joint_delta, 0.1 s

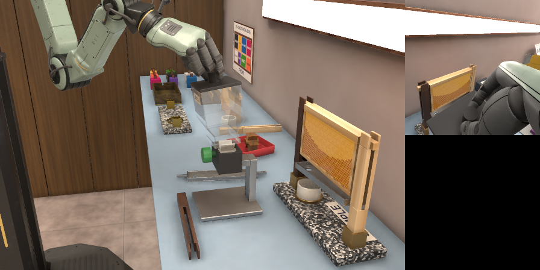R joints 59 13 119 20 -80 20, 479 -434 1146, 53 7 -85, 42 -89 18, 9, tips 19 37 148, 21 77 150, 8 53 76, -14 51 67. Torso joints 779. Camera 220 -1284 1348, 25 89 -37, 96 -27 -1

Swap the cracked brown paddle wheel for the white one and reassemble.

R500500501500501503491t501513497i502487496m500500500r500500500
